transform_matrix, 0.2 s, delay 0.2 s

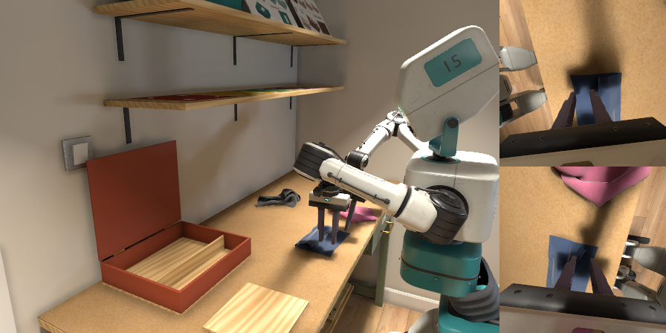R 378 -154 44, 16 4 -99, -99 -1 -16, 32. L 386 -19 41, -1 0 -100, 100 1 -1, 34. Base. Camera 30 1109 596, 49 -83 -25, -86 -51 -1
right matrix: 0.015 -0.988 0.156 0.378 -0.999 -0.009 0.043 -0.154 -0.041 -0.156 -0.987 0.044; gripper: 0.032
left matrix: -0.011 1.000 -0.009 0.386 1.000 0.011 0.000 -0.019 0.000 -0.009 -1.000 0.041; gripper: 0.034
base: 0.000 0.000 0.000

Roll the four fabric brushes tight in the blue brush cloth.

right matrix: 0.013 -1.000 0.006 0.376 -1.000 -0.013 0.004 -0.157 -0.004 -0.006 -1.000 0.019
left matrix: -0.012 1.000 -0.002 0.382 1.000 0.012 0.004 -0.020 0.004 -0.002 -1.000 0.021
